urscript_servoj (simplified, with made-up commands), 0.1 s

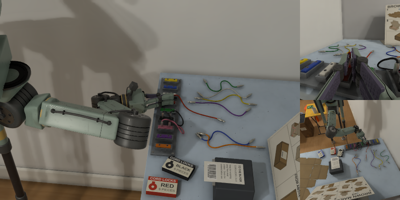R joints 25 90 -124 133 -17 -109 -64, 713 192 45, 100 5 3, 5 -100 -1, 7. Torso joints 601. Base. Camera 525 -973 1015, 8 76 -64, 99 -10 0
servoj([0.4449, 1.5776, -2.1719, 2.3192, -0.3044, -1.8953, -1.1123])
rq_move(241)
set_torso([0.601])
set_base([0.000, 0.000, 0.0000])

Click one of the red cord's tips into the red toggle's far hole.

servoj([0.4558, 1.5841, -2.1565, 2.3337, -0.2735, -1.8824, -1.1212])
rq_move(213)
set_base([0.000, 0.000, -0.0001])
